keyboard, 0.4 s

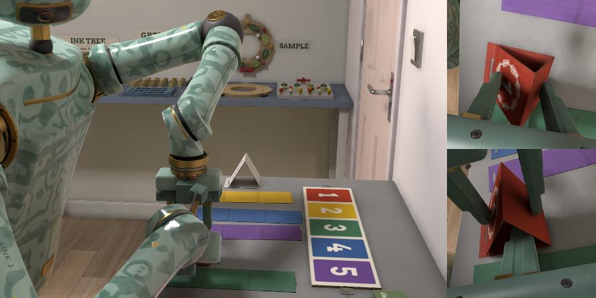R -54 491 981, 6 56 83, 100 0 -8, 0. L -59 464 1008, 1 100 0, 99 -1 -11, 47. Base. Camera 1200, 0 29 96, 100 0 0

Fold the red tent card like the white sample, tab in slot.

L> f2 w1 x1
